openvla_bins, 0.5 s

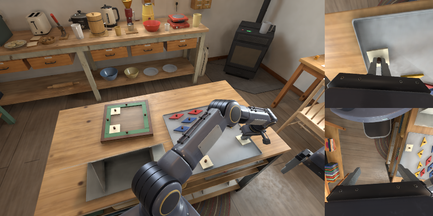R 355 200 368, 0 69 72, -47 -63 61, 110. L 481 174 903, -2 57 82, -100 6 -6, 12. Base. Head 62 46. Camera 803, 0 -69 -72

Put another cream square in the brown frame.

128 128 128 128 128 128 255 121 106 109 128 128 128 18 128 128 128 128 128
